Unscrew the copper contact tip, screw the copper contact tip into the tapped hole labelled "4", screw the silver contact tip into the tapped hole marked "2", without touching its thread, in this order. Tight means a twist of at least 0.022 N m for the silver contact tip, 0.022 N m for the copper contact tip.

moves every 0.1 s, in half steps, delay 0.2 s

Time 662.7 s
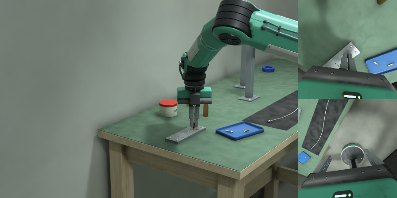C517 R688578677500600500599500511110e776538648 L533648639500600500600500494004e551549558

L502496499502600499500e494520496
L502496499502602499500
L502496499500602500500
L501496497500602500500
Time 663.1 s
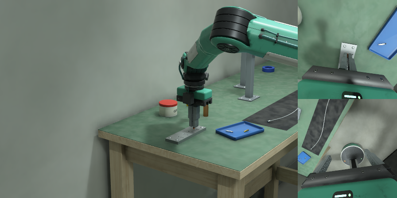C517 R688578677500600500599500511110e776538648 L533648639500600500571500429004e549553556

L501496497499604498500
L501496497499604498500
L501496497502602499500
L501496497502602499500
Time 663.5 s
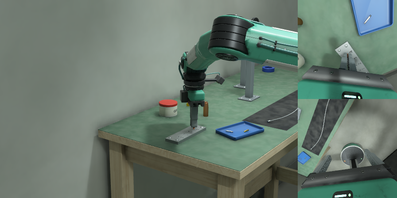C517 R688578677500600500599500511110e776538648 L533648639500600499500499400004e548558554

L501496497500602500500
L503496496500604500500
L503496496500604500500
L501496497500604500500
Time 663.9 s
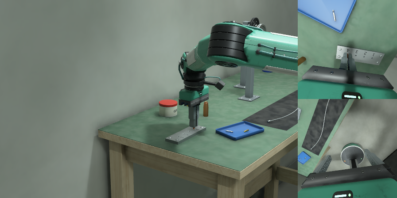C517 R688578677500600500599500511110e776538648 L533648639500600500430500429004e547562552

L501496497500602500500
L501496497498602501500
L501496497498604501500
L501496497500604500500
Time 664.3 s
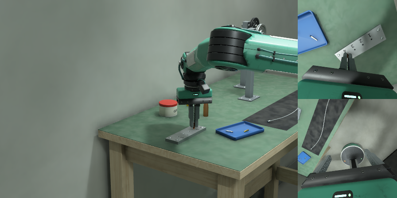C517 R688578677500600500599500511110e776538648 L533648640500600500400500500004e546564551

L501496497500602500500
L501496497500602500500
L501496497500604500500
L501496497500602500500
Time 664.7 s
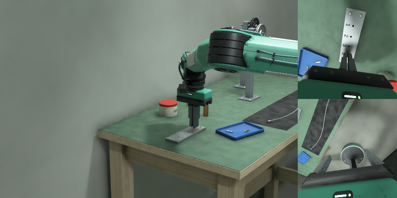C517 R688578677500600500599500511110e776538648 L533648639500600500429500571004e546566551

L501496497500604500500
L501496497500604500500
L501496497502604499500
L501496497502602499500
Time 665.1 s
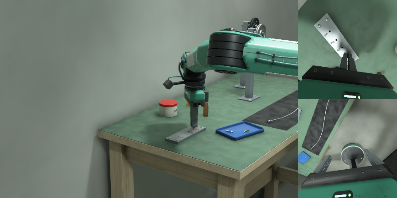C517 R688578677500600500599500511110e776538648 L533648639500600499500501600004e546566551

L501496497501602502500
L501496497501602502500
L499496498500598500500
L499496498500576500500
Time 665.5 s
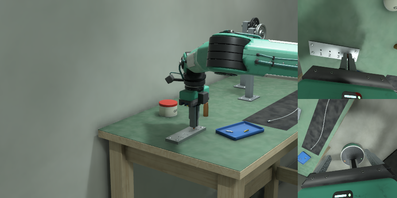C517 R688578677500600500599500511110e776538648 L533648639500600500571500571004e546568550

L502496499500546500500
L502496499500522500500
hold
hold
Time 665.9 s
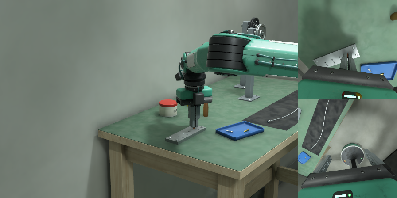C517 R688578677500600500599500511110e776538648 L533648639500600499596500529004e546568550

L501496497501500502510
hold
hold
L501496497500498500500
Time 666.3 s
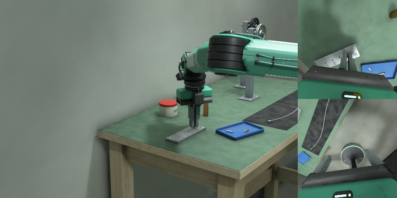C517 R688578677500600500599500511110e776538648 L533648639500600500596500527014e546568550

L504496498500492500500
L504496498500464500500
L503498496500430500500
L501498497500408500500
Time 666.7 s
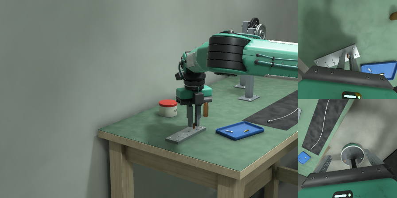C517 R688578677500600500599500511110e776538648 L533648639500600500594500533014e546568550

L502496499501400502500
L504496498501398502500
L503496496500398500500e501494506
L503496496500396500500
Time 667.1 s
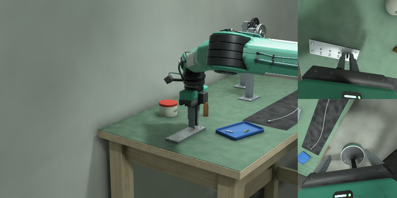C517 R688578677500600500599500511110e776538648 L533648640500600500551500586014e546567551

L503498496498396501500
L503498496499398503500
L501498497499396503500
L501496497500396500500e501496506
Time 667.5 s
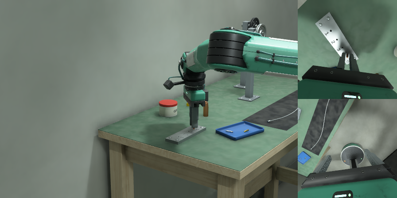C517 R688578677500600500599500511110e776538648 L533648639500600500475500597014e546566551

L503496496500396500500
L503498496501396502500
L504496498501398502500
L504496498500398500500
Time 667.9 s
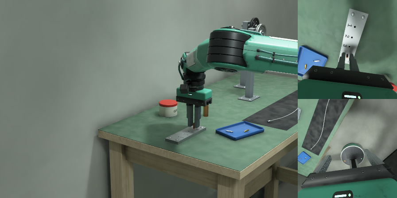C517 R688578677500600500599500511110e776538648 L533648639500600500413500550014e546565551

L501496497500398500500
L501496497500398500500
L503498496500398500500
L503498496501398502500
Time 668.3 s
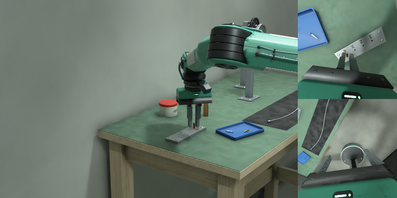C517 R688578677500600500599500511110e776538648 L533648640500600500403500474014e546563552

L503496496499398503500
L501496497500396500500
L501496497500396500500
L503498496500396500500
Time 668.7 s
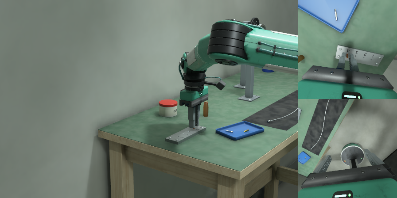C517 R688578677500600500599500511110e776538648 L533648639500600500449499414014e547561553

L504496498501398502500
L503496496501398502500
L503496496500396500500
L501498497500396500500
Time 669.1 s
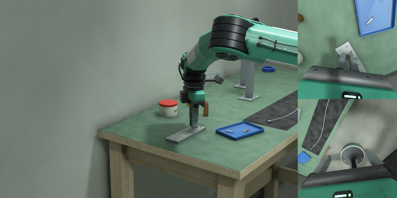C517 R688578677500600500599500511110e776538648 L533648639500600500525500403014e548558554

L502496499499396503500
L504496498499398503500e511472521
L504496498501402502500
L501496497500424500500
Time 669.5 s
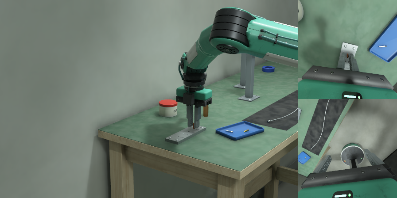C517 R688578677500600500599500511110e776538648 L533648639500600499587500450014e549554556

L501498497500454500500
L503498496500478500500
hold
hold
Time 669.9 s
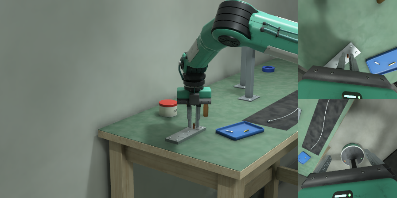C517 R688578677500600500599500511110e776538648 L533648639500600499600500497014e550550558

L501496497501502502495
hold
L503498496500500500497
hold
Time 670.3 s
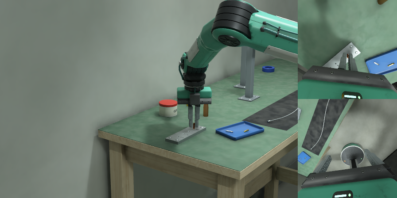C517 R688578677500600500599500511110e776538648 L533648639500600500600500498008e551550558

L501498497
hold
L501498497500500500497
hold
hold
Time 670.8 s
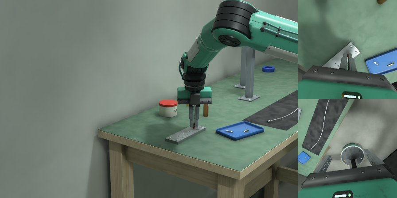C517 R688578677500600500599500511110e776538648 L533648639500600500600500498004e551550558

L501498497501536502504
L501498497500574500500
L501498497500592500500e494520496
L501498497502600499500
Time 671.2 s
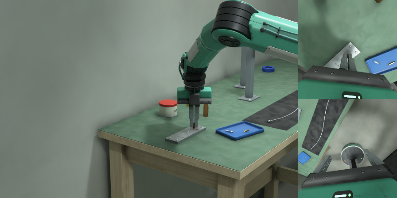C517 R688578677500600500599500511110e776538648 L533648639500600500599500487004e550551558

L502498499502604499500
L501498497499604498500
L501498497500604500500
L501498497500602500500
